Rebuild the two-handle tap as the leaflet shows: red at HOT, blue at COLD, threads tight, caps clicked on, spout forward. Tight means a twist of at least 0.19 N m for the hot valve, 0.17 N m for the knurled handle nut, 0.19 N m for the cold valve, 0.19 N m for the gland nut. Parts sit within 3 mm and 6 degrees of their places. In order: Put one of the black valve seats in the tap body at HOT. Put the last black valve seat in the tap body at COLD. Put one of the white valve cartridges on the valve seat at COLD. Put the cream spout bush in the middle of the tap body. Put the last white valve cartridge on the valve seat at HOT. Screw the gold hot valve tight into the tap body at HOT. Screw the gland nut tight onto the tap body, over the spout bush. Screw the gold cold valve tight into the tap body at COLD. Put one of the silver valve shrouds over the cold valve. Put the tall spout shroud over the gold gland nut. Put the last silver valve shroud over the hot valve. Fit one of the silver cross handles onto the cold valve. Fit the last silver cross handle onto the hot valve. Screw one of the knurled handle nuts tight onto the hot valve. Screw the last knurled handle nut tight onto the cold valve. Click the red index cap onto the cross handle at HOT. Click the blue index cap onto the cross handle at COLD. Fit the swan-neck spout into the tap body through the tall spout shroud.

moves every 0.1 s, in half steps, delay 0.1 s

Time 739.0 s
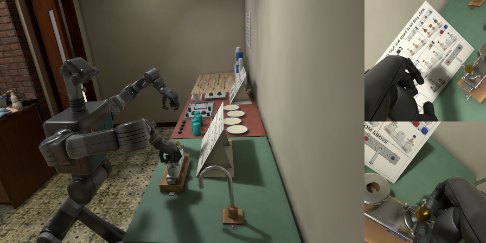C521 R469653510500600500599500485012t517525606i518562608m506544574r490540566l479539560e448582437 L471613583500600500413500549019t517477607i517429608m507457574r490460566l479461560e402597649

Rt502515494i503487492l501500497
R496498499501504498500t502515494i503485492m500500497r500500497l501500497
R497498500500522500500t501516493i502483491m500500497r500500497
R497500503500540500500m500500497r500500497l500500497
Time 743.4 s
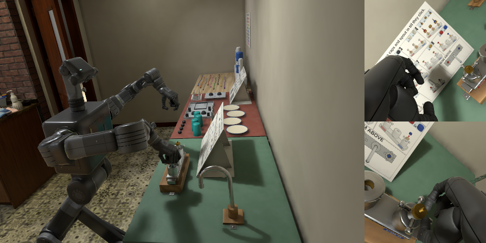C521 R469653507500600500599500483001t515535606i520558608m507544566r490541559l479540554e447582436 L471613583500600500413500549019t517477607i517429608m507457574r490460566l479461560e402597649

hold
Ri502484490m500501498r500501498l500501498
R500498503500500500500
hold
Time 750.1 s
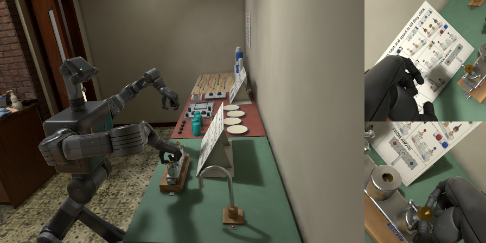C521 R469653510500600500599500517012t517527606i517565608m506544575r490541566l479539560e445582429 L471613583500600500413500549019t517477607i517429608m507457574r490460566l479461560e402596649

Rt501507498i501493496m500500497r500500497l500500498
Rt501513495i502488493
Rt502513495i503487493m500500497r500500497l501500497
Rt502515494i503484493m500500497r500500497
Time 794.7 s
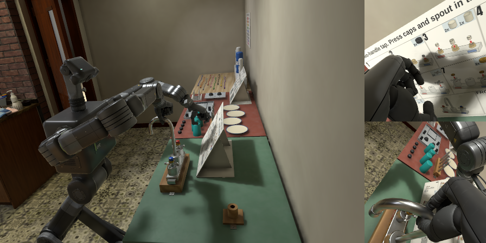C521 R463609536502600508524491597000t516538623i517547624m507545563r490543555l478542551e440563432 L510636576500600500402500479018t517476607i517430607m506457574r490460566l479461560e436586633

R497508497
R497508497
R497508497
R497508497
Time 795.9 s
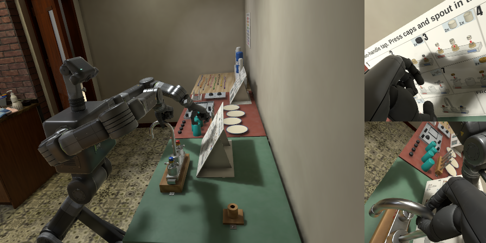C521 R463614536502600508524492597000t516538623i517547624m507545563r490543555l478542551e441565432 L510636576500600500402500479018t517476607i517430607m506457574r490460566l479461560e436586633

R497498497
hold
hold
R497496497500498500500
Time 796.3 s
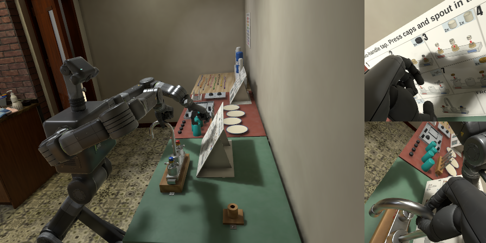C521 R463615536502600508524491597000t516538623i517547624m507545563r490543555l478542551e441565432 L510636576500600500402500479018t517476607i517430607m506457574r490460566l479461560e436586633

R498496496500496500500
R498498496500496500500
hold
hold
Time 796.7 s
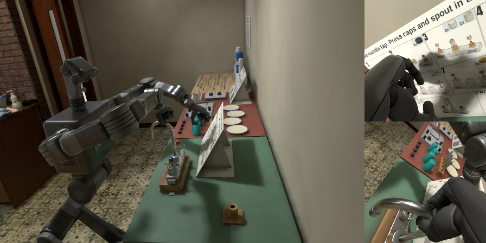C521 R463615536502600508521492597000t516538623i517547624m507545563r490543555l478542551e441566432 L511636576500600500402500479018t517476607i517430607m506457574r490460566l479461560e436586633

hold
R497498500
R499502502
R497504500
R498508499
R497514497
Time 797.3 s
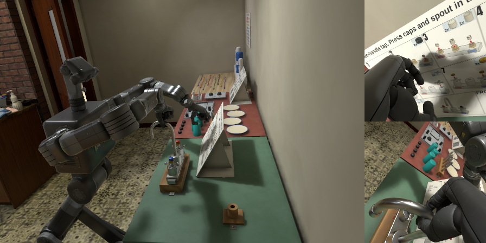C521 R463615536502600508521491597000t516538623i517547624m507545563r490543555l478542551e441566432 L510636576500600500402500479018t517476607i517430607m506457574r490460566l479461560e436586633

R500516497
R500520497
R501524496
R498518496t508535480i507470481
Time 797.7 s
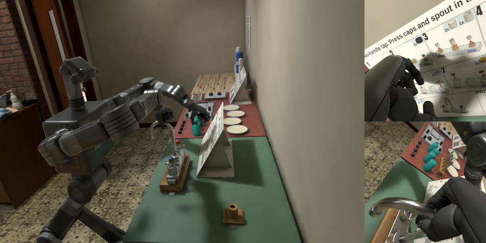C521 R463616536502600508521491597000t518539623i517547624m507545562r490543555l478542551e442567432 L510635576500600500402500479018t517476607i517430607m506457574r490460566l479461560e436586633

R499520494
R499524494
R501528496
R501498498500500500500t502533483i508466477
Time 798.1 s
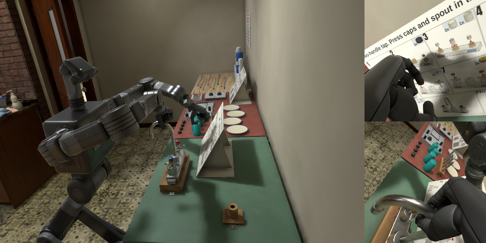C521 R463617537503600509521491597000t518539623i517547624m507546560r490543555l478542551e442568432 L510635576501600500402501479018t517476607i517430607m506457574r490460566l479461560e436586633

R501498496499500502500
hold
Rt505534482m500500502
Rt506535482i508466477
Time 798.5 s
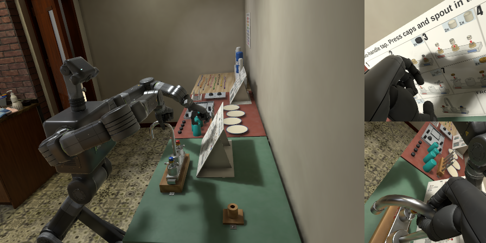C521 R463617537503600508521491597000t515538623i517546624m507545561r490543555l478542551e442567432 L511636576500600500402500479018t517476607i517430607m506457574r490460566l479461560e436586633

hold
R499500494t507535481
R499498494500500503500t507536481
R499496494i508465476
R499492494
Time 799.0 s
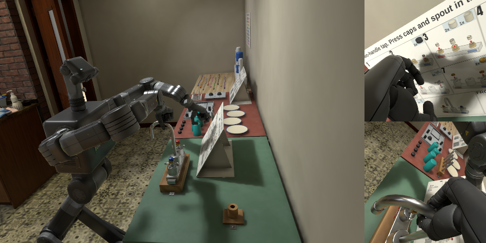C521 R463617537502600508521491597000t515539623i517547624m507546561r490543555l478542551e442568432 L510636576500600500402500479018t517476607i517430607m506457574r490460566l479461560e436586633

R499490494
R501488496
R501484496
R500482497
R500480497
Rt507536480
hold
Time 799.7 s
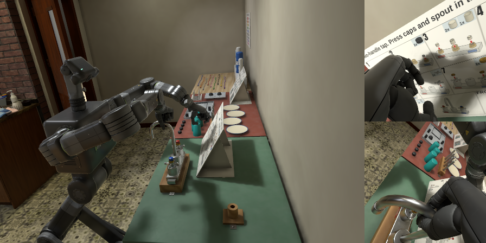C521 R463616536501600507521492597000t516539623i517547624m507545562r490543555l478542551e442568432 L511636576500600500402500479018t517476607i517430607m506457574r490460566l479461560e436586633

Rt508536480i508465476
R501480496
hold
R500478497
R500476497
R500474497t504535481
R500472497
hold
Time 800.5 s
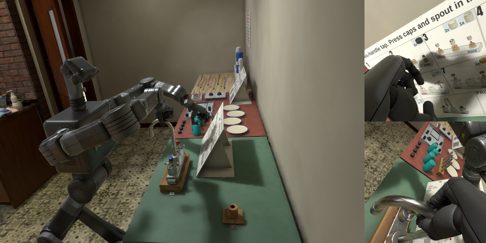C521 R463613536502600508521491597000t515539623i517547624m506546562r490543555l478542551e441567432 L510635576500600500402500479018t517476607i517430607m506457574r490460566l479461560e436586633

hold
hold
Rt507535481
hold
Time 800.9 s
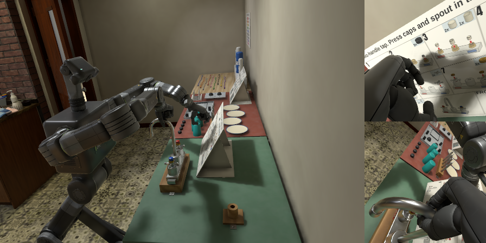C521 R463613536502600508521492597000t514539623i518547624m506546562r490543555l478542551e441567432 L511636576500600500402500479018t517476607i517430607m506457574r490460566l479461560e436586633

R495500496
R497504497
R497506497
R497506497
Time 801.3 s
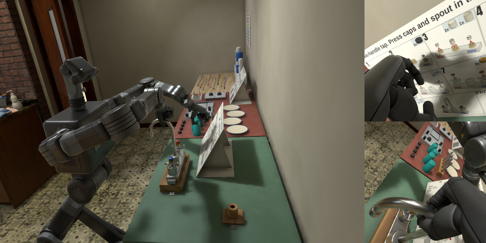C521 R463614536502600508521491597000t514539623i517547624m506546562r490543555l478542551e442567432 L510636576500600500402500479018t517476607i517430607m506457574r490460566l479461560e436586633

R497506497
R498508499t508535481
R498508499
R497506497
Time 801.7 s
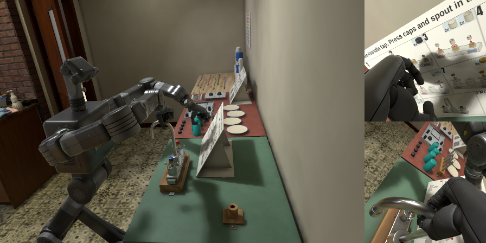C521 R463616536502600508521491597000t514539623i518547624m506546562r490543555l478542551e442568432 L511636576500600500402500479018t517476607i517430607m506457574r490460566l479461560e436586633

R497496497
hold
hold
hold
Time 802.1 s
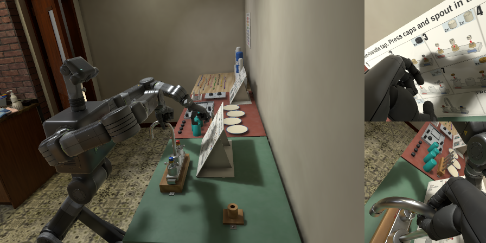C521 R463616536502600508521492597000t515539623i517547624m506546562r490543555l478542551e442568432 L511636576500600500402500479018t517476607i517430607m506457574r490460566l479461560e436586633

hold
hold
R497498497500496500500
R497498495500494500500t508536481
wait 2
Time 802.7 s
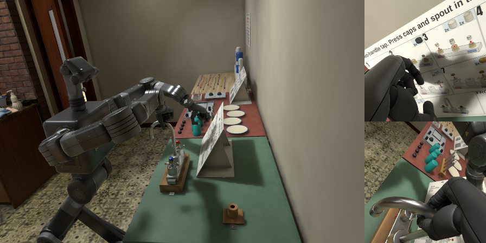C521 R463616536502600508519492598000t515539623i517547624m506546562r490543555l478542551e442569432 L510636576500600500402500479018t517476607i517430607m506457574r490460566l479461560e436586633

hold
Ri508466477
Rt509536480
hold
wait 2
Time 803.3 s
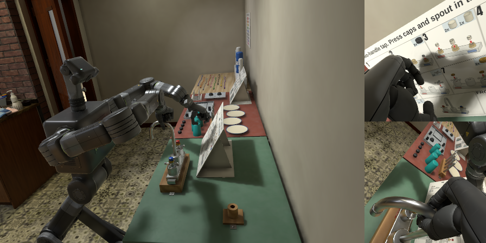C521 R463616536502600508519492598000t515539623i517547624m506546562r490543555l478542551e442569432 L511636576500600500402500479018t517476607i517430607m506457574r490460566l479461560e436586633

R498500499
R498502499
R497504500
R498508499
R498512499
R500516497
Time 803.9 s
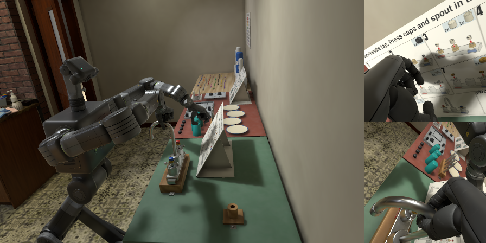C521 R463617536502600509519491598000t515539623i517547624m507546561r490543555l478542551e442570432 L510635576500600500402500479018t517476607i517430607m506457574r490460566l479461560e436586633

R498520496
R498524496
R501526496
R500498497500500500500t505536481i508465476
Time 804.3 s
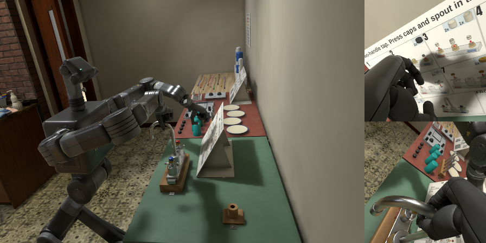C521 R463617536503600509519491598000t515538623i517546624m507546560r490543555l478542551e442570432 L510635576501600500402501479018t517476607i517430607m506457574r490460566l479461560e436586633

R501498496499500502500
hold
hold
hold
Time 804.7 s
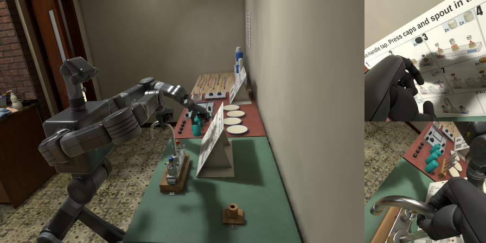C521 R463617536502600508519491598000t514539623i518546624m507546561r490543555l478542551e442570432 L510636576500600500402500479018t517476607i517430607m506457574r490460566l479461560e436586633

hold
Rt505528487i506473483
R500498497t502510497i502490496m500500501
Rt500499500i500501500
R500496497
Rt499498499i498501500
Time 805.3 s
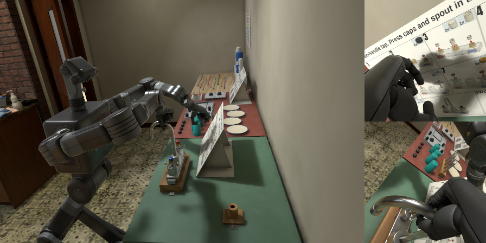C521 R463617536502600508519491598000t515537624i519548625m507546561r490543555l478542551e442570432 L510636576500600500402500479018t517476607i517430607m506457574r490460566l479461560e436586633

R498494496t500499500i499502501
R498492496t500496500i498509501m500499503r500499502l500499501
R498490496t501490501i497520500m500499506r500498506l501498505
R497492497t501485500i498522499m500499506r500499504l501499504
